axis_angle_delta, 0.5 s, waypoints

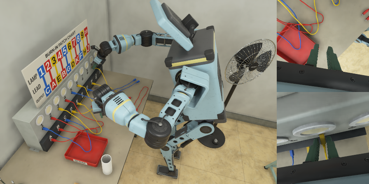R 733 -53 146, 50 1 -87, 1 -100 0, 19. L 441 414 204, 11 -21 -97, -86 -51 2, 22. Base. Camera 106 1056 1016, 18 -72 -67, -96 -28 5

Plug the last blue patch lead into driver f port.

right position: -6.6 -2.6 4.2; rotation: -0.67 0.00 -0.75 0.3; gripper: 2.2
left position: 0.2 -12.4 -2.7; rotation: -0.24 -0.13 -0.96 11.0
base: 0.0 0.0 0.0
